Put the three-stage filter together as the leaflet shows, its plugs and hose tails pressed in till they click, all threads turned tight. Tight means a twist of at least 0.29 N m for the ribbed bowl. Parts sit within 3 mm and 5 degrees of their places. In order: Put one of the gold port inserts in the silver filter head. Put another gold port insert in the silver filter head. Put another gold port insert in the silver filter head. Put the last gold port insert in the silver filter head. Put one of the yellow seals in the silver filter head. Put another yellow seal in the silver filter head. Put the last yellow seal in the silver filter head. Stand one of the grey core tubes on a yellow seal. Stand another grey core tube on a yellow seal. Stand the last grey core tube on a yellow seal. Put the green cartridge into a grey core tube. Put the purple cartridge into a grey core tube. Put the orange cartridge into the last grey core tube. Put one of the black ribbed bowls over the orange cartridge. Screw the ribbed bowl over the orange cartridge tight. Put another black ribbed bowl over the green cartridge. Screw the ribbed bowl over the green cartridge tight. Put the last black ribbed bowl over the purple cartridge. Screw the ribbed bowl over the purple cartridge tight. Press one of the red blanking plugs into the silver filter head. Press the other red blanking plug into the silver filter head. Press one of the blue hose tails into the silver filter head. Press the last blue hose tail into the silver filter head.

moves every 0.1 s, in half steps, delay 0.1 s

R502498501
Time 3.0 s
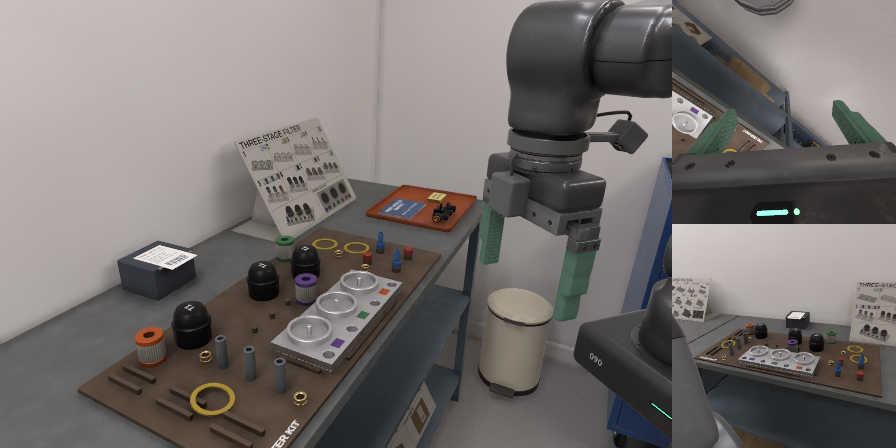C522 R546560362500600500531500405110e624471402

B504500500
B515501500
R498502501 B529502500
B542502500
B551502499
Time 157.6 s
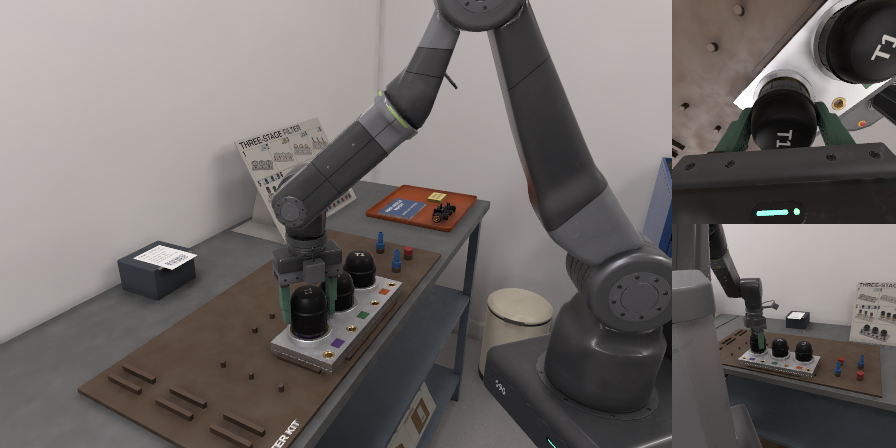C522 R485616432500600500593500537070e539485408

R501502498502546501500
R501500498499588502500
R500498500499606502500
R502498501499608502500
R502498501499608502500
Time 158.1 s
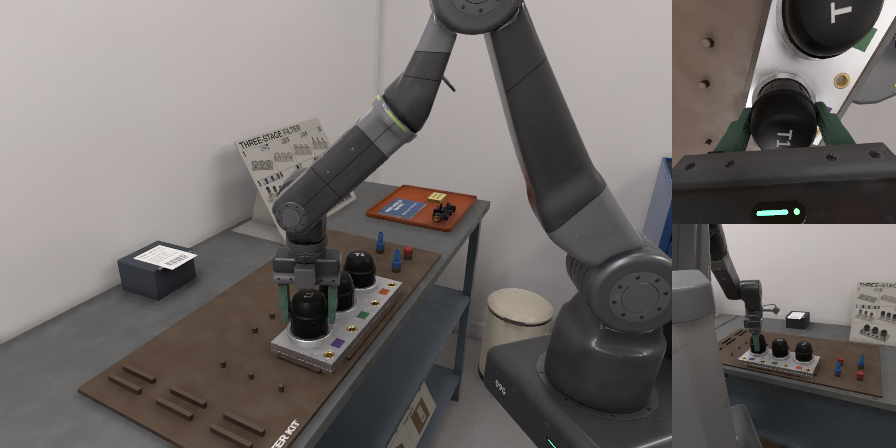C522 R485617432500600500598500482070e538486407

R502498501499608502500
R502498501499608502500
R502498499499608502500
R502498499500608500500
R502498499500610500500
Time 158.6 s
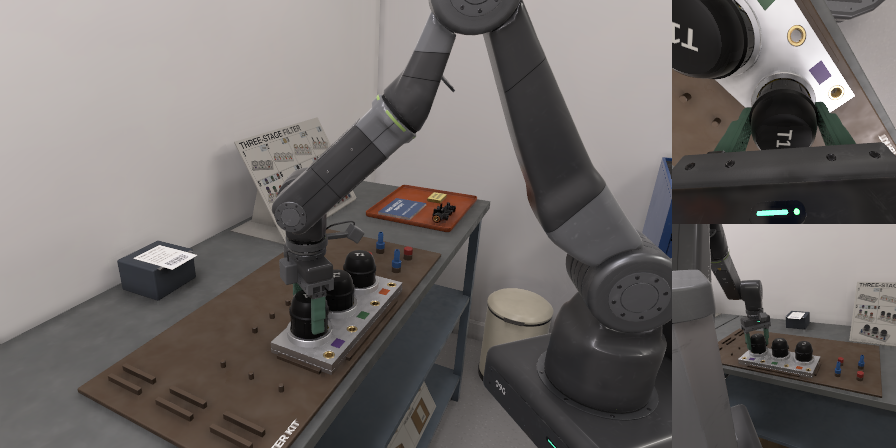C522 R485617432500600500535500406070e538486408

R504498499500610500500
R504498499500608500500
R504498499500608500500
R504498499500608500500
R502498499500608500500
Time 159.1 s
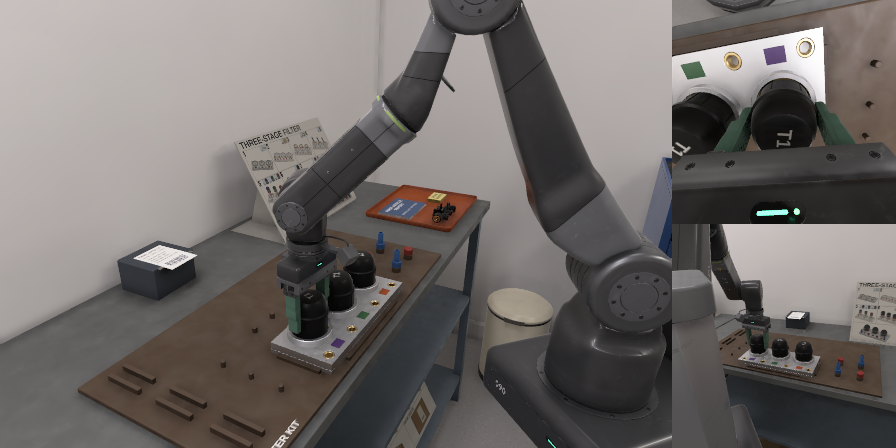C522 R485617432500600500436500423070e538486408

R503498497500608500500
R503498497500610500500
R503498497500610500500
R503498497500608500500
R503498497500600500510
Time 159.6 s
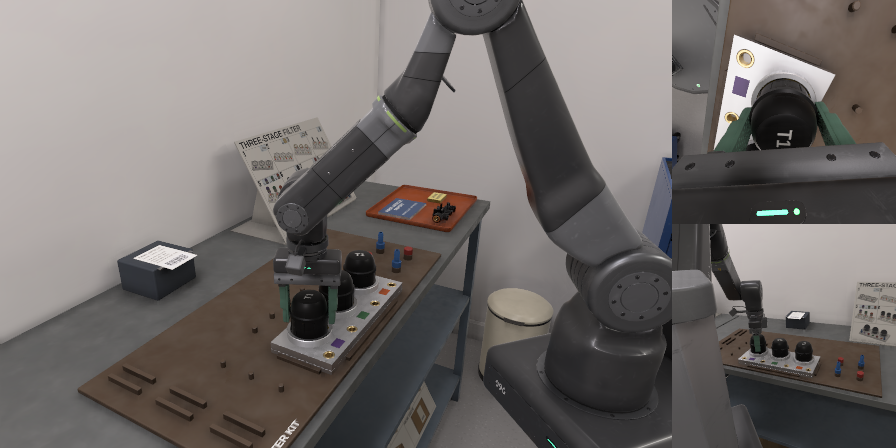C522 R485617432500600500401500517070e538486408

R503498497500562500508
R501498498500522500500
hold
hold
hold
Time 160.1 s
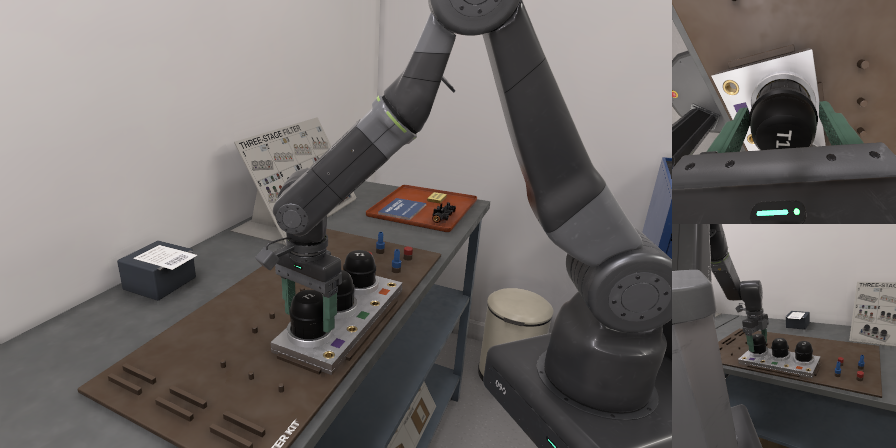C522 R485617432500600500421500561078e537486408

R502498499500492500500
R502498499500454500500
R502500499500412500500
R502500499500394500500
R502498499500392500500
